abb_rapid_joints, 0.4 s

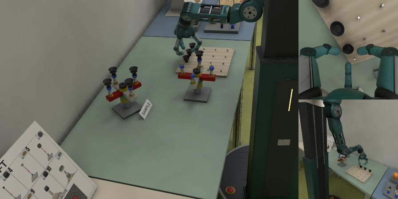R joints -73 14 78 -32 -68 -124, 255 388 67, -1 0 -100, -92 -38 1, 47, tips 0 -32 136, 28 16 136, -27 16 136. Torso joints 813. Base. Camera -1213 316 877, 79 15 -59, 10 -99 -12
MoveAbsJ [-72.9,13.9,78.0,-32.0,-67.7,-123.8], vmax, fine, tool0;
g_MoveTo 47.0;
Set_thumb [0.0,-31.6,136.2];
Set_index [27.9,16.1,136.0];
Set_middle [-27.3,15.8,136.5];
Set_torso [813.1];
Set_base [0.0,0.0,0.0];

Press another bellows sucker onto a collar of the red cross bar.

MoveAbsJ [-73.0,13.9,75.2,-33.1,-64.9,-121.7], vmax, fine, tool0;
g_MoveTo 47.1;
Set_index [27.9,16.3,135.9];
Set_middle [-27.4,16.2,136.6];
Set_base [0.0,-0.1,0.0];
